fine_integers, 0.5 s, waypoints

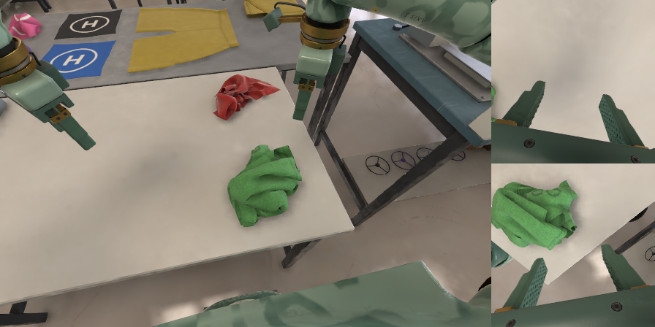R 475 -201 223, 0 0 -100, 87 -50 0, 71. L 476 238 225, 0 -1 -100, 71 71 0, 70. Base. Head -12 56. Camera 156 -15 512, 55 -12 -83, -21 -98 0
47520,-20125,22287,27187,15697,58,7058,47599,23814,22463,11979,28975,-100,7011,0,0,0,-2070,9755

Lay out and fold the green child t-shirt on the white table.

46255,-20251,21192,26432,16946,50,6611,47591,23806,22471,11978,28974,-98,7011,3,-44,0,-2100,9759
